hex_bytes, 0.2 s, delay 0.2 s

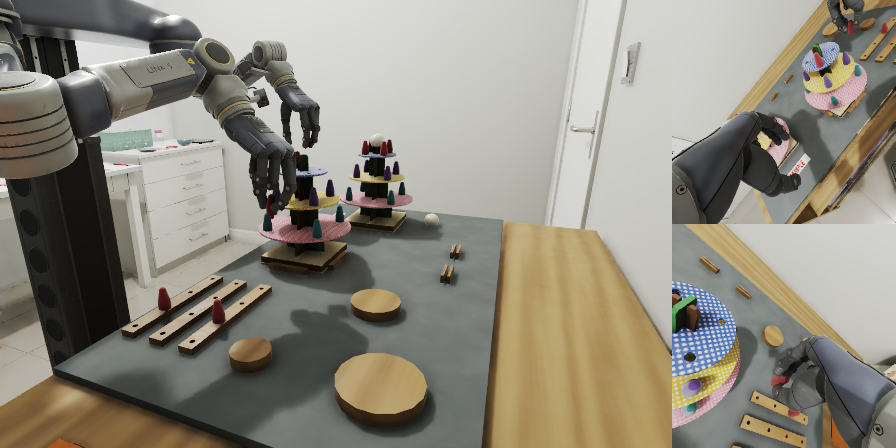R -105 164 645, -4 100 -7, 89 0 -46, 11, tips 15 32 124, 24 58 126, 7 59 125, -10 40 64, -21 39 57. L -94 107 1023, 0 100 0, -74 0 68, 52, tips 15 -13 125, 23 -80 126, 6 -81 126, -10 -40 66, -21 -39 60. Base. Camera 326, 0 30 95, 100 0 0

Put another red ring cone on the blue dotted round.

9A87B465781980695DEC28008008008008008008008008008008008008008008007FC80280180080080074D800800800800800800800800800800800800800800800800800800
